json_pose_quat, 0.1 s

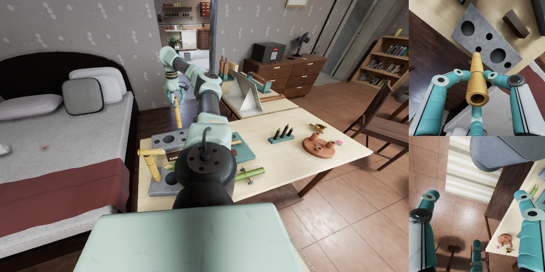R 383 11 451, 0 0 -100, 0 100 0, 142, tips 0 -82 147, 71 41 147, -71 41 147. L -84 807 249, -1 0 -100, -11 -99 0, 25, tips 0 21 145, 17 -10 145, -18 -11 145. Base. Head 86 42. Camera 30 88 641, 5 74 -67, 100 -7 0
{"right": {"position": [0.383, 0.011, 0.451], "rotation": [0.002, -0.001, -1.000, 0.000], "gripper": 0.142, "thumb": [0.000, -0.082, 0.147], "index": [0.071, 0.041, 0.147], "middle": [-0.071, 0.041, 0.147]}, "left": {"position": [-0.084, 0.807, 0.249], "rotation": [0.002, 0.998, -0.056, -0.003], "gripper": 0.025, "thumb": [0.000, 0.021, 0.145], "index": [0.017, -0.010, 0.145], "middle": [-0.018, -0.011, 0.145]}, "base": [0.000, 0.000, 0.000], "head": [1.498, 0.734]}

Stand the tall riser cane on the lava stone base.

{"right": {"rotation": [0.001, -0.001, -1.000, 0.000]}, "left": {"position": [-0.158, 0.770, 0.246], "rotation": [0.003, 0.998, -0.056, -0.008], "gripper": 0.010, "thumb": [0.000, 0.000, 0.135], "index": [-0.010, 0.004, 0.128], "middle": [0.009, 0.005, 0.128]}}
